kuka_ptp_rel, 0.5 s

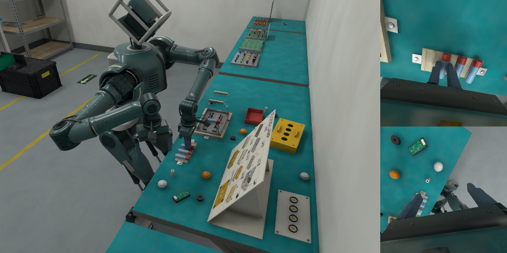R joints 134 101 -117 134 -85 106 -92, 272 -383 153, 1 0 -100, -78 -62 -1, 110. L joints 100 -16 -113 84 -77 64 -85, 330 -155 23, 0 -2 -100, 0 -100 2, 17. Torso joints 335. Base. Camera 644 -1100 826, -25 78 -57, 95 32 2

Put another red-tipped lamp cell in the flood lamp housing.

R: PTP_REL {A1 0.01, A2 -0.01, A3 0.01, A4 0.04, A5 0.01, A6 0.01, A7 0.05}
L: PTP_REL {A1 5.31, A2 7.06, A3 3.80, A4 7.66, A5 2.15, A6 2.78, A7 -0.14}
L: GRIP(0.0)
